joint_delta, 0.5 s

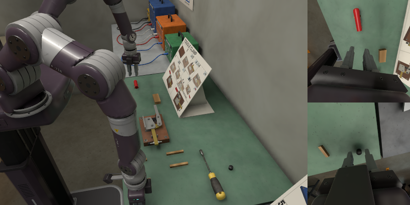R joints 31 53 48 77 3 1 -27, 338 -352 33, 1 0 -100, -10 -99 0, 36. L joints 30 44 36 84 1 16 -141, 392 380 131, 0 0 -100, 94 -35 0, 28. Torso joints 924. Base. Camera 359 -769 758, 10 80 -59, 99 -16 -6

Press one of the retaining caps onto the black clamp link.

R503504553431551511446500 L500501494506500500500500 T499 B500500500
